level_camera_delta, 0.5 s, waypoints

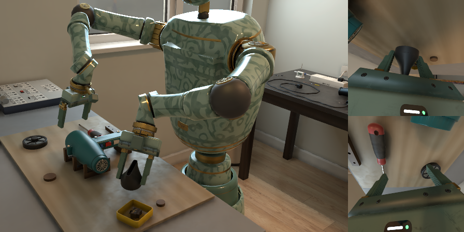R -338 490 1148, -25 96 7, -51 -7 -86, 104. L -98 525 836, -21 84 -51, 97 10 -23, 59. Base. Camera 586, 1 37 93, 100 -4 0

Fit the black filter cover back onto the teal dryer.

R408508464518448536500 L470470505573465511490 B500500500
